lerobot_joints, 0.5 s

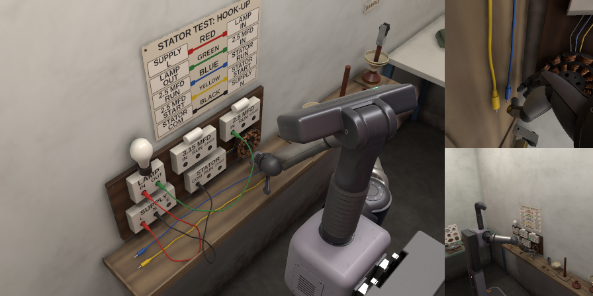R joints 92 59 47 98 20 57 -121, 522 -358 25, 5 -66 -75, 99 14 -6, 8, tips 15 25 90, 15 54 92, 5 36 62, -8 34 56. Torso joints 822. Base. Camera -167 515 1181, 52 -50 -70, -70 -71 -1
{"j1.pos": 92.2, "j2.pos": 58.7, "j3.pos": 47.5, "j4.pos": 98.3, "j5.pos": 19.8, "j6.pos": 56.9, "j7.pos": -121.0, "grip.pos": 9, "thumb_x.pos": 14.5, "thumb_y.pos": 24.8, "thumb_z.pos": 90.4, "index_x.pos": 14.9, "index_y.pos": 53.6, "index_z.pos": 92.0, "middle_x.pos": 5.1, "middle_y.pos": 36.4, "middle_z.pos": 62.3, "ring_x.pos": -8.3, "ring_y.pos": 33.8, "ring_z.pos": 55.6, "t1.pos": 821.8, "forward.pos": 0.0, "left.pos": 0.0, "turn_left.pos": 0.0}

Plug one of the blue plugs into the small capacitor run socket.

{"j1.pos": 87.8, "j2.pos": 51.9, "j3.pos": 49.7, "j4.pos": 89.9, "j5.pos": 26.8, "j6.pos": 60.1, "j7.pos": -117.6, "grip.pos": 10, "thumb_x.pos": 14.6, "thumb_y.pos": 24.8, "thumb_z.pos": 90.4, "index_x.pos": 14.9, "index_y.pos": 53.3, "index_z.pos": 91.9, "middle_x.pos": 5.0, "middle_y.pos": 36.4, "middle_z.pos": 62.4, "ring_x.pos": -8.2, "ring_y.pos": 33.8, "ring_z.pos": 55.7, "t1.pos": 821.5, "forward.pos": 0.0, "left.pos": 0.0, "turn_left.pos": 0.0}
